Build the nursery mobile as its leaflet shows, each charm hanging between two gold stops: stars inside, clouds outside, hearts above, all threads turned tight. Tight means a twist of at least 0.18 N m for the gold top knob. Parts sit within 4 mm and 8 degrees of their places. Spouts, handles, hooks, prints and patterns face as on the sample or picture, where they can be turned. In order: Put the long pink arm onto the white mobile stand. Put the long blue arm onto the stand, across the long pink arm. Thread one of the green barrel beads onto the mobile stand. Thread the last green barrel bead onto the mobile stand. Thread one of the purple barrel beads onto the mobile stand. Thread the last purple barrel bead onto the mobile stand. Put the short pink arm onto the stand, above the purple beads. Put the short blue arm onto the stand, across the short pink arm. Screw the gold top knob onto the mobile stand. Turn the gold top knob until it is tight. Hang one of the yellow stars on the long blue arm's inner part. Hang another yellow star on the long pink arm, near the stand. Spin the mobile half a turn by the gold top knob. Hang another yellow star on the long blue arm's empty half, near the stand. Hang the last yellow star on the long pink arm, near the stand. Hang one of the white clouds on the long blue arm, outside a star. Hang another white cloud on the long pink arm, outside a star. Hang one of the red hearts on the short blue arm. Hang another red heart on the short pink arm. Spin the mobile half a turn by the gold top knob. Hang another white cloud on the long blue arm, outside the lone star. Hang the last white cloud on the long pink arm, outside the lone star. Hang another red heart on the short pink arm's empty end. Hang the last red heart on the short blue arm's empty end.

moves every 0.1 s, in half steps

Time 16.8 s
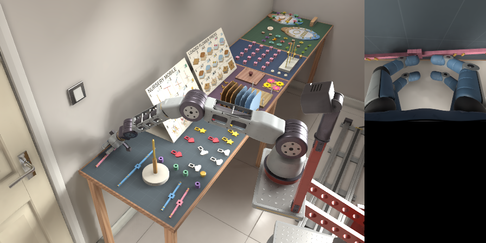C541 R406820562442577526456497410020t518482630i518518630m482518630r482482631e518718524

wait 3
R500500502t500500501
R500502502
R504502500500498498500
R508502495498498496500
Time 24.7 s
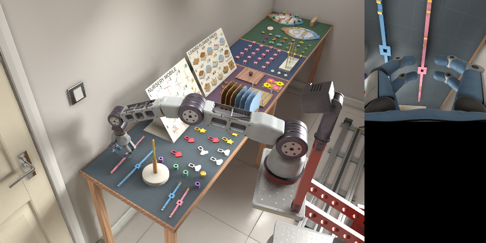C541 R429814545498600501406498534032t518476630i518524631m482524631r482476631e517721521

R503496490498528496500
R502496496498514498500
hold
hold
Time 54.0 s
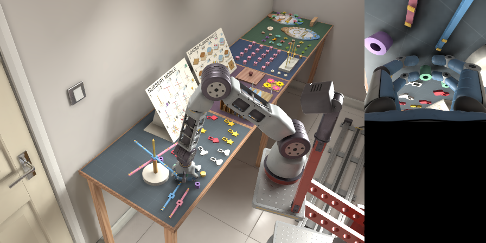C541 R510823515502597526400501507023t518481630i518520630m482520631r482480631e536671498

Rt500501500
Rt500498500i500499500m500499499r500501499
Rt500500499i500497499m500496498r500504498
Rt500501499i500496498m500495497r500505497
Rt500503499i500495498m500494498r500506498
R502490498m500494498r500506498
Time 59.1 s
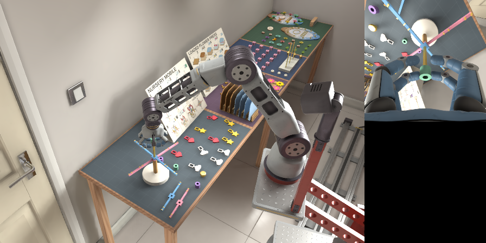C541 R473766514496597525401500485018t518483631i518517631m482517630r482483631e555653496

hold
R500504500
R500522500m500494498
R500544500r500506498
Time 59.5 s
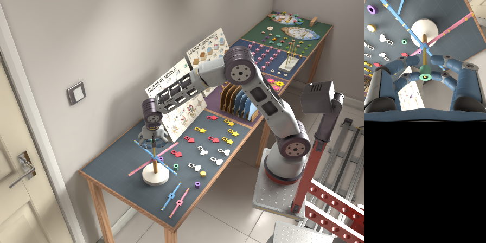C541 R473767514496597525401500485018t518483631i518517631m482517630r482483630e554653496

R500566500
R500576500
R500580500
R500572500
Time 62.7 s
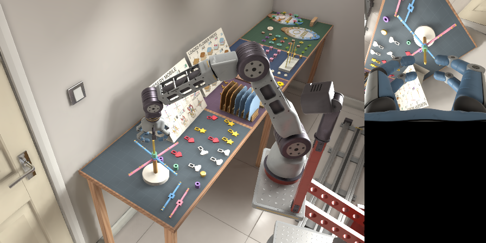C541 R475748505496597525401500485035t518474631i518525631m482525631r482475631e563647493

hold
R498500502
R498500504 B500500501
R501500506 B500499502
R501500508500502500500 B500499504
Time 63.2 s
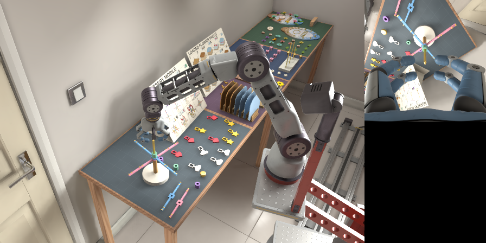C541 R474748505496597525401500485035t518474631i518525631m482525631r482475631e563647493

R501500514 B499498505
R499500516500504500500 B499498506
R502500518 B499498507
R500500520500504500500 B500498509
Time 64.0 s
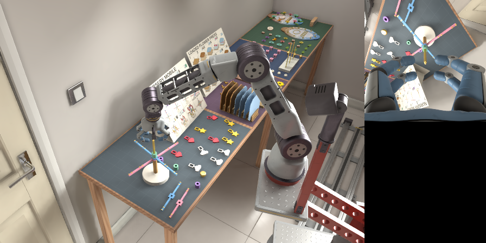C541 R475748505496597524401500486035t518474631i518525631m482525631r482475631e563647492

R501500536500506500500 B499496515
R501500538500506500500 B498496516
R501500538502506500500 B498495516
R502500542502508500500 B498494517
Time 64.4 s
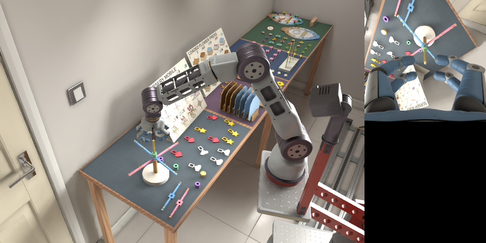C541 R474748505496597525401500485035t518474631i518525631m482525631r482475631e563648491

R500500544500508500500 B498494518
R502500546500508500500 B498494520
R500500550500508500500 B498494521
R502500550500508500500 B497494522
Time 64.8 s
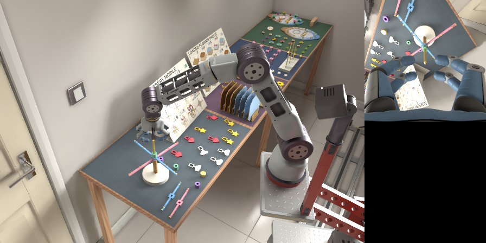C541 R474748505496597525401500486035t518474631i518525631m482525631r482475631e563648490

R501500552500508500500 B497494522
R501500554500508500500 B497494522
R499500556500510500500 B497493523
R501498558500510500500 B497493524
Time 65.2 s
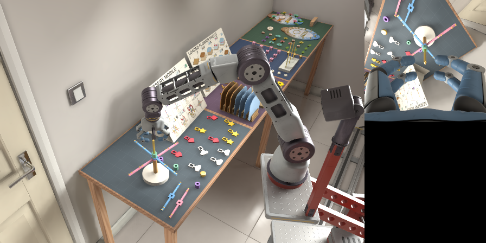C541 R474748505496597524401500485035t518474631i518525631m482525631r482475631e564648489

R499500560500510500500 B496493525
R501500560502510500500 B496493525
R502500562502510500500 B496493526
R500500562500510500500 B496493526
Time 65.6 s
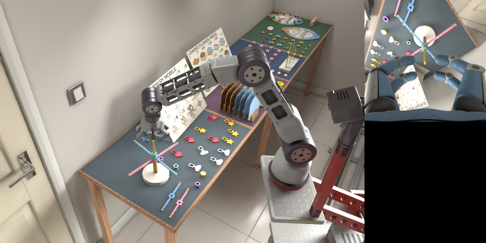C541 R474748505496597525401500485035t518474631i518525631m482525631r482475631e564649488

R500498562500510502500 B495493526
R498502566500510500500 B495492526
R500500564500510500500 B495492527
R498502566500512500500 B495493527
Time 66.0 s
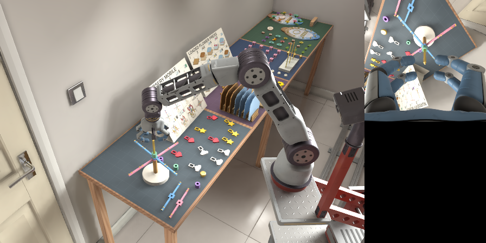C541 R474748504496597524401500485035t518474631i518525631m482525631r482475631e564650487

R500498564500512500500 B495493527
R496500569502510500500 B495493527
R496500567502510500500 B495493527
R498500564500510500500 B495493527
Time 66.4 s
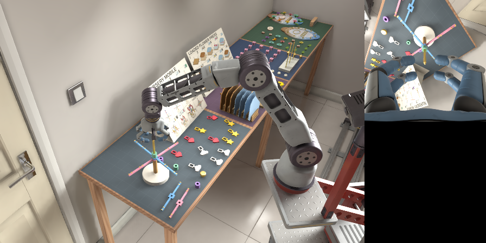C541 R474748504496597525401500485035t518474631i518525631m482525631r482475631e565651485

R496500567500512500500 B494494526
R498498566500510500500 B494494526
R498500564500510500500 B494493526
R496502567500510500500 B494493526
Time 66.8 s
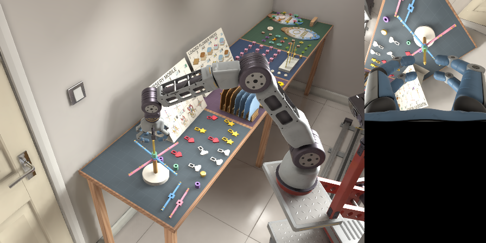C541 R474748504496597524401500485035t518474631i518525631m482525631r482475631e565653484

R498498562500510502500 B494494526
R496500563500510500500 B495495525
R496500563502510500500 B495495524
R495500561502510500500 B494495524
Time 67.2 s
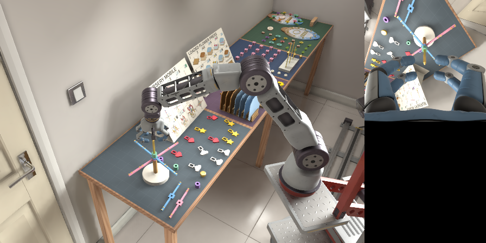C541 R474748504496597525401500485035t518474631i518525631m482525631r482475631e566655483

R495500559500510500500 B494495523
R495500557500508500500 B495495523
R495502557500508500500 B495496522
R497498553500508500500 B495496521
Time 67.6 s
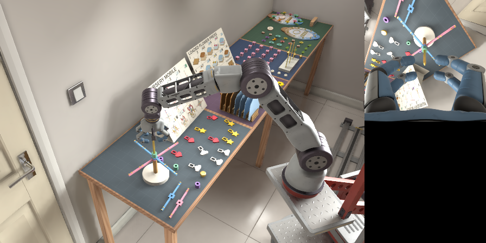C541 R474748503496597524401500485035t518474631i518525631m482525631r482475631e567657482

R496498551500508500500 B495496520
R494502551500508500500 B495496519
R496498547502508502500 B495497518
R494502547500506500500 B495497517
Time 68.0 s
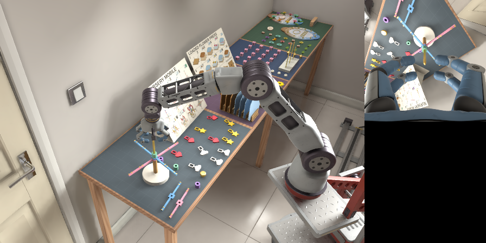C541 R474748504496597525401500485035t518474631i518525631m482525631r482475631e567658481

R496500541500506500500 B496497516
R496500541500506500500 B496497516
R497500536502506500500 B497498514
R499500534500504500500 B497498513
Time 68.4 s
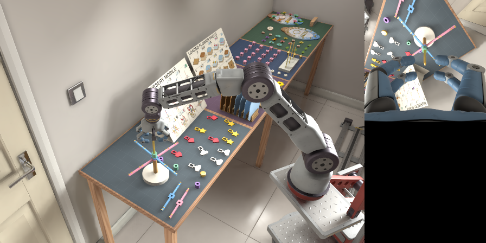C541 R475748503496597525401500485035t518474631i518525631m482525631r482475631e568660480

R495502531500504500500 B497498512
R496498526500504500500 B497498511
R496500524500504500500 B497498510
R498500522500504500500 B498499508
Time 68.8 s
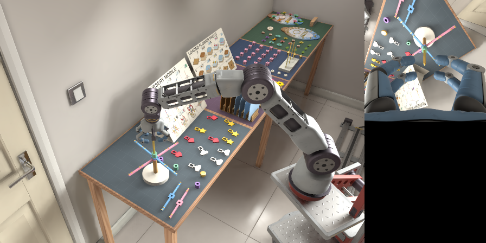C541 R474748503496597524401500484035t518474631i518525631m482525631r482475631e568661480

R498500518 B498499507
R497500514500502500500 B499499506
R499500512500502500500 B499499505
R501500508
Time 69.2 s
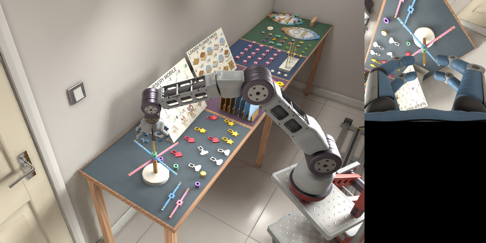C541 R474748503496597524401500484035t518474631i518525631m482525631r482475631e568662480

R501502506 B499500502
hold
R500500500
hold
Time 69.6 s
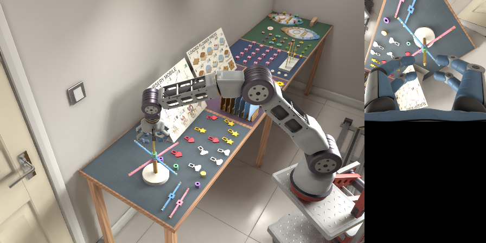C541 R474748503496597525401500484035t518474631i518525631m482525631r482475631e568662479

hold
R515518507497490494500
R531542513493476487500
R550570522488460481500
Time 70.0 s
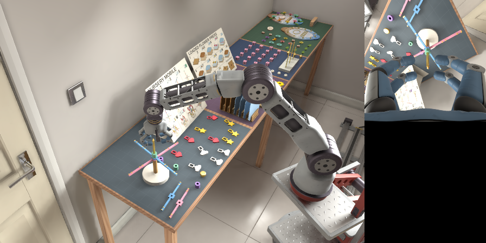C541 R477752504498597522403504477035t518474631i518525631m482525631r482475631e569662481

R563590527484448479500
R567608536481438486500
R564618542481434492500
R564620546484432501500
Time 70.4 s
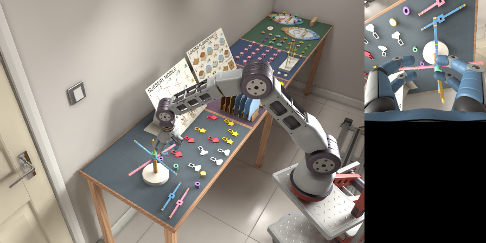C541 R492776512501600509424507435035t518474631i518525631m482525631r482475631e570662488

R564620546489432507500
R562620547493434515500
R552622544498438520500
R536612543504450524500
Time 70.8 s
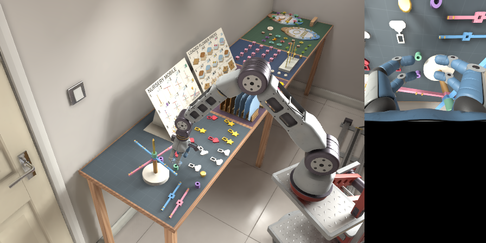C541 R502797519490599502455498411035t518474631i518525631m482525631r482475631e569665497

R518596539510462523500
R507572532512474517500
R506548526511484511500
R503524516507492507500
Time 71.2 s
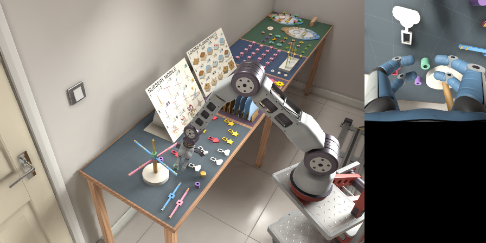C541 R505814527477597506475500403035t518474631i518525631m482525631r482475631e566671504

hold
R500502500
hold
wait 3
R490520499
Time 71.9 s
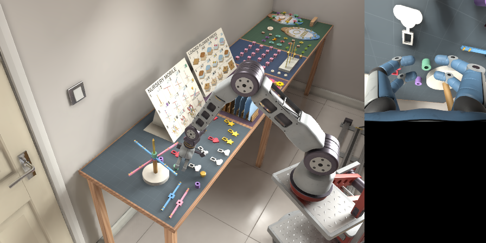C541 R505814527475597506475500403035t518474631i518525631m482525631r482475631e565672505

R484540499
R482550500498498498500
R488542501
R492528501500500500500
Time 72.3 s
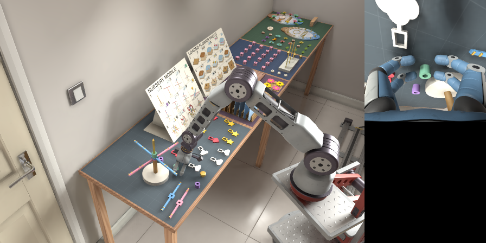C541 R502823527476597505476499403035t518474631i518525631m482525631r482475631e560679506

hold
hold
hold
Rt500504500i500497500m500497500r500504500
Rt500505500i500495500m500495500r500506500
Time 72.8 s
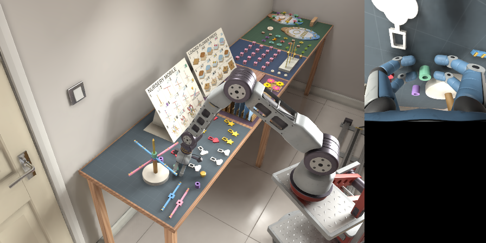C541 R501824527476597505476500403032t518476631i518524630m482524631r482476631e560680506

Rt500505500m500495500
Ri500495500m500495500r500506499
Rt500502500i500496500m500496500
Rt500502500
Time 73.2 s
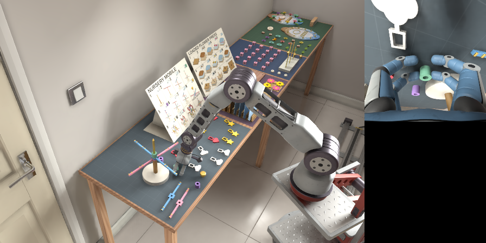C541 R501824527476597505476500403022t518480631i518518630m482519631r482482631e560680506

Rt500503500m500500499r500501500
Rt500500499i500498499m500497498r500503498
Rt500500498i500496498m500494497r500506497
Rt500500499m500494498
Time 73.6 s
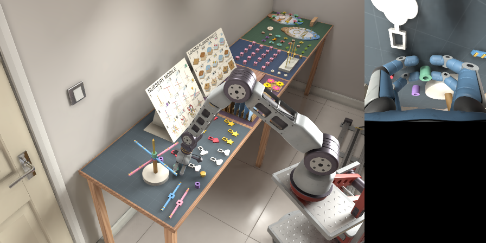C541 R501824527476597505476500403018t518482629i518516629m482518630r482483630e560680506

R502488500t500502499i500496498m500493498r500507498
R508466497498502498500t500502500i500497499r500506498
R511436485491506493500i500498500
R507412467478514484500t500500502i500504503m500500501r500500501
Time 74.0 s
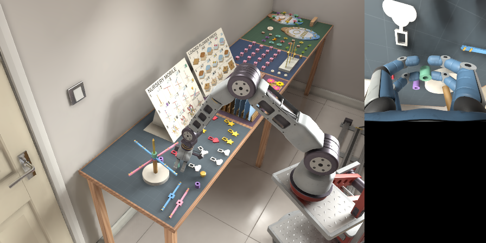C541 R503818526478597504474498403013t518483629i518512628m482517630r482483630e563675505

R492392459476514482500
R471376466485506487500m500499500
R456368476495496494500r500501499
R452366484504490500500
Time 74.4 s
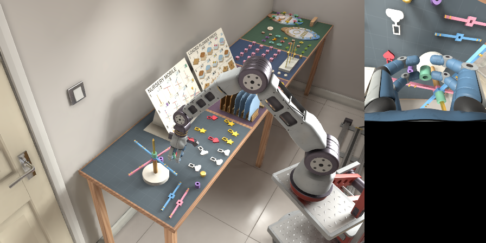C541 R497790518486599495470491405018t518483631i518517631m482518631r482482631e570664499

R453366488508488503500m500498499r500502499
R455364490512490505500
R449374492513492507500m500497499
R443392495511494509500r500503499
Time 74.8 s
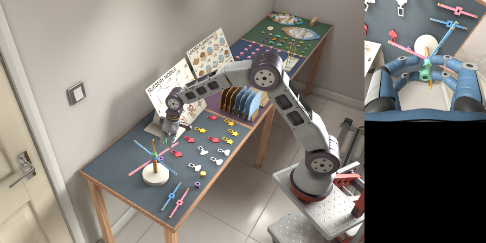C541 R487764517483598502477498403018t518483631i518517631m482518631r482482631e577656493

R438426498507496511500
R438462498505498512500m500497499
R452498498503498508500
R476520500m500497499
